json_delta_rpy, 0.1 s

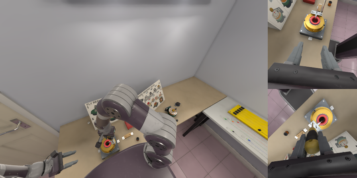R 292 15 262, 0 1 -100, 49 87 1, 32. L 295 262 206, 13 -68 -72, -99 -13 -5, 50. Base. Camera 15 -35 938, 65 -33 -69, -45 -89 0

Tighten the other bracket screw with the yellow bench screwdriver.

{"right": {"position": {"x": -0.4, "y": -0.2, "z": 0.4}, "rotation": {"roll": 0.0, "pitch": 0.0, "yaw": 11.4}, "grip": 0.00}}
